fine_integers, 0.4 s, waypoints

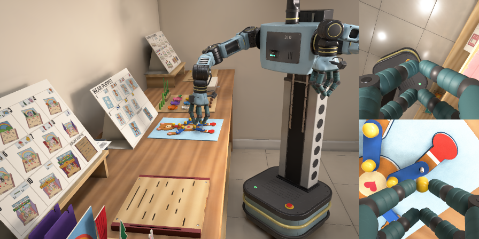R 600 -69 841, 11 -1 -99, 10 100 0, 11, tips 19 -10 131, 19 17 131, -19 7 130, -19 -6 130. L 340 354 1004, 0 0 -100, 91 -41 0, 0, tips 19 6 130, 19 -7 130, -19 -8 131, -19 5 130. Base. Camera 1359 920 1343, -52 -77 -37, -81 58 -7
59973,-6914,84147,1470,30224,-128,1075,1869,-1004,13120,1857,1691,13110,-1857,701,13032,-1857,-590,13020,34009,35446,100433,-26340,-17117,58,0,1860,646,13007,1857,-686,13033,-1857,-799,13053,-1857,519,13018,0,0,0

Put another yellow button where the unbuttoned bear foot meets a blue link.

59877,-6837,83630,1467,30220,-120,0,1868,-610,12904,1857,1054,12847,-1857,316,12828,-1857,-200,12838,33993,35425,100444,-26341,-17117,55,0,1860,458,12959,1857,-320,12900,-1857,-485,12937,-1857,134,12848,16,14,-1
